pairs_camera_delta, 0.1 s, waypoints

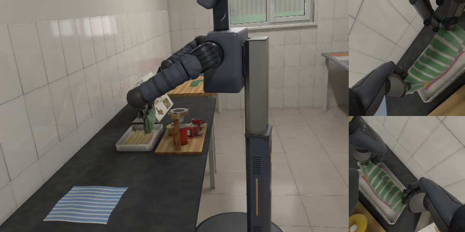R -128 -85 1921, 7 95 30, -99 10 -9, 0, tips 21 46 121, 26 58 126, 8 50 123, -10 43 56, -22 42 51. L -157 1 1764, 0 99 11, 95 3 -32, 0, tips 17 -45 122, 23 -58 125, 9 -55 125, -10 -43 56, -22 -41 51. Base. Camera 706, -8 -95 -31

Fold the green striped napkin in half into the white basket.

R: position x=-9 y=+38 z=+13 rotation rx=+0.0 ry=+0.4 rz=+0.2 thumb thumb_x=-2 thumb_y=+23 thumb_z=-12 index index_x=-6 index_y=-18 index_z=-8 middle middle_x=-3 middle_y=-9 middle_z=-6 ring ring_x=+0 ring_y=+0 ring_z=+0 little little_x=+1 little_y=-1 little_z=+0 | L: position x=-9 y=+35 z=+7 rotation rx=+0.1 ry=+0.1 rz=+0.1 grip=+1 thumb thumb_x=+1 thumb_y=-24 thumb_z=-12 index index_x=-3 index_y=+16 index_z=-6 middle middle_x=-5 middle_y=+14 middle_z=-7 ring ring_x=+0 ring_y=+0 ring_z=+0 little little_x=+1 little_y=+1 little_z=+0 | base forward=+0 left=+0 turn_left=+0.0
